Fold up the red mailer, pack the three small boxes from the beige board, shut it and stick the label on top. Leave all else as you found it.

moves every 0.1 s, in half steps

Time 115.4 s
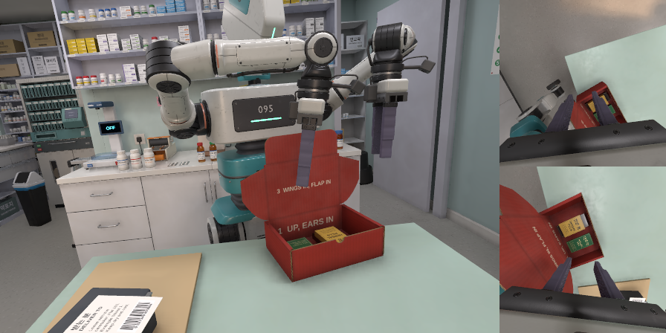C514 R523547395487599499485497401055e460483396 L577543419495600496495496400046e620470485

R419456513500432487496 L471484526502480496500
R409466521503438490500 L470484529502482496500
R402474529506444492496 L470484529503484495500
R399480532508446493500 L470486529504484496500e487486500
R402484529506450492500 L470488528504484497500e495496497
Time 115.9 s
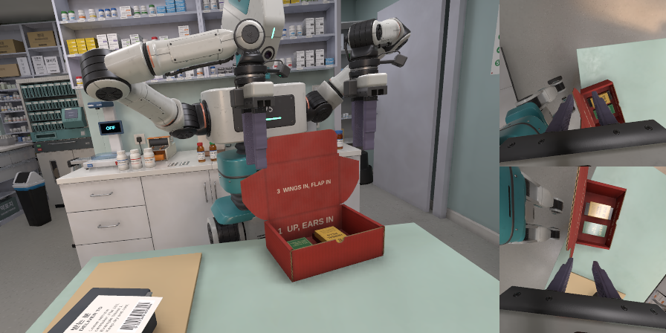C514 R498539401499600497540498408048e428484396 L569539426500600498511498401046e615464487

R439490519504470496500 L482492518501490498500e499502497
R480498508 L496498507501496498500
hold
hold
hold
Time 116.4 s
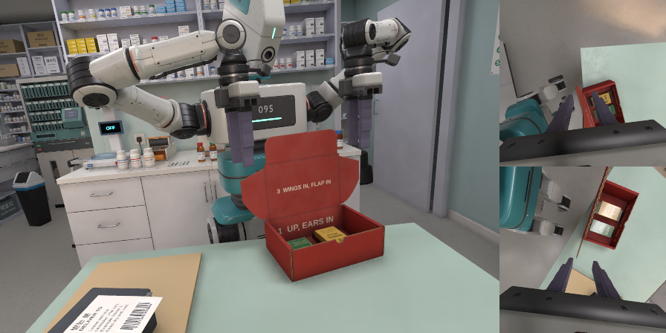C514 R493538403501600498547498412048e419487398 L568538428501600498515498401046e615464487

hold
R502528501 L501526498
R502556501e496518494 L502554496499502502500
R502566501500502500500e495522493 L502566496
R502560501e496522494 L502562496500502500500
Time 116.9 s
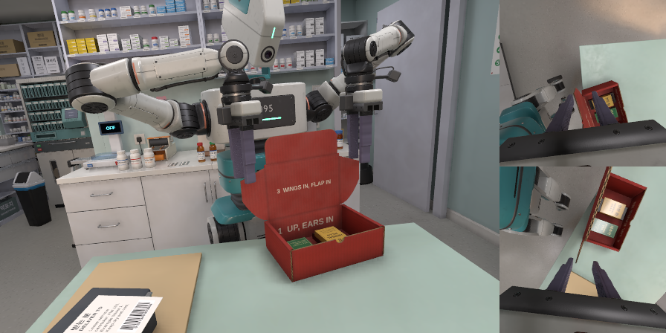C514 R493549403500600499547499412048e419490397 L568549428500600499514499401046e616467485

R501538503 L501538498500502500500
hold
R500500500
R500500500500500500492 L500500500500500500492
R501500498
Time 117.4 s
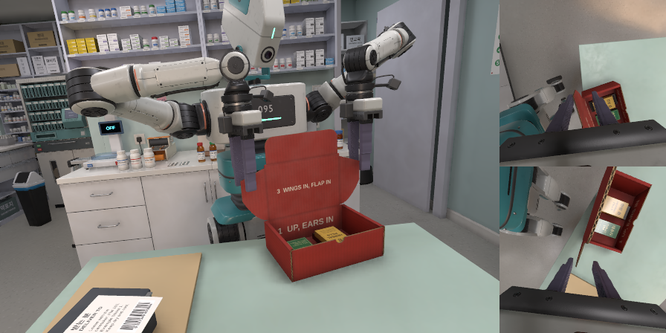C514 R493552404500600499546499411048e419492397 L568552427500600498513498401046e617468483

L500500500
R500500500500500500492 L500500500500500500492
R500500500500500500492 L500500500500500500492
R500500500500500500492 L500500500500500500492
R500500500500500500492 L500500500500500500492
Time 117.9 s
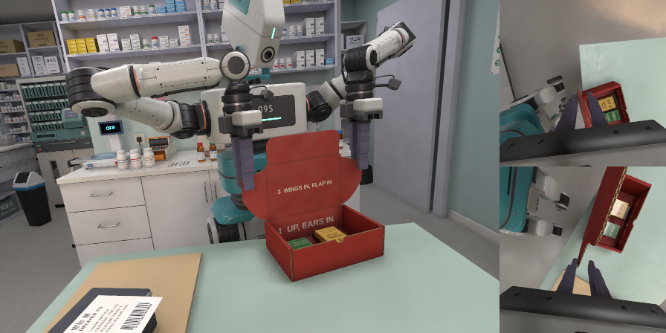C514 R493552403500600499546499411023e419492396 L568552427500600499513499401022e617468483

R500500500500500500492 L500500500500500500492
R500500500500500500492 L500500500500500500492
R500500500500500500492 L500500500500500500492
R500500500500500500493
R500500500500500500496 L500500500500500500497
